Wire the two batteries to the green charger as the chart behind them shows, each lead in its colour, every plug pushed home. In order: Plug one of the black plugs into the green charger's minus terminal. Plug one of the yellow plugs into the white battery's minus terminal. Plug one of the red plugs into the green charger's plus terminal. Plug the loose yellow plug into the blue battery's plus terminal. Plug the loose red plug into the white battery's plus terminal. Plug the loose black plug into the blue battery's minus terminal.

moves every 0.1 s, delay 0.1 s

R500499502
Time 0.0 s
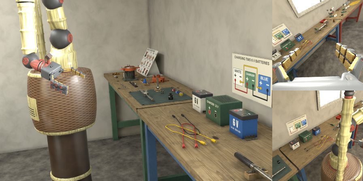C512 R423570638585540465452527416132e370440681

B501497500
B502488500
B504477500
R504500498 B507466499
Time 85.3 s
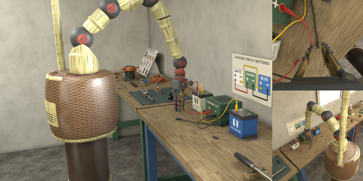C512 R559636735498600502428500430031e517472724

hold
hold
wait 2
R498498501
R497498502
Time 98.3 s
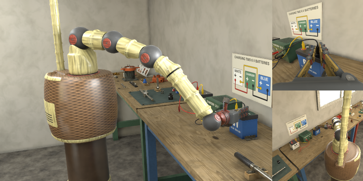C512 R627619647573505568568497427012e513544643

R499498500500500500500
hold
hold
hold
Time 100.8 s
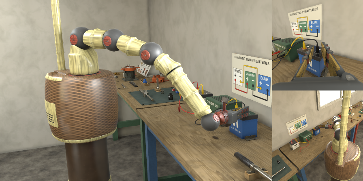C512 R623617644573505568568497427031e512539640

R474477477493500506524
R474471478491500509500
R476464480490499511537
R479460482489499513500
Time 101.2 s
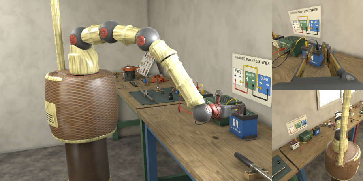C512 R612607633573520566568497426044e506511633

R481458483488499513538
R482456484487500513500
R484457486489500512532
R487461489490499510500
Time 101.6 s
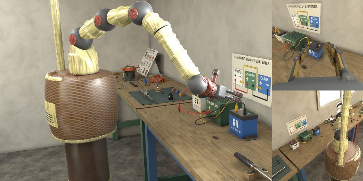C512 R604593627568542561567497426075e502489634

R490471492492499508518
R494480495495499506500
R496489498
R498494499499500501500
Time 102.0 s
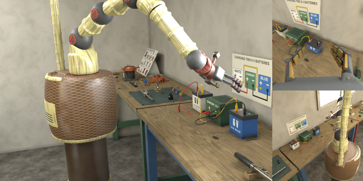C512 R600580623561556555568497427102e497473638

hold
hold
hold
hold
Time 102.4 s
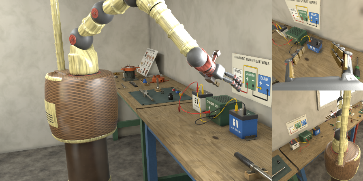C512 R600579623561557555568497427102e497472638

hold
hold
hold
hold
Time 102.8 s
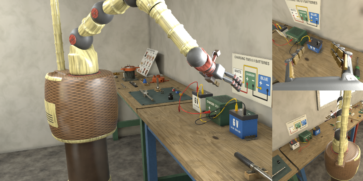C512 R600579623561557555568497427102e497472638

hold
hold
hold
hold
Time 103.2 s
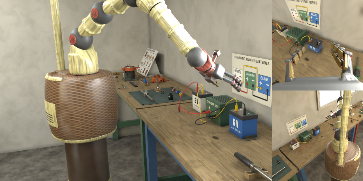C512 R600579623561557555568497427102e497472638

done
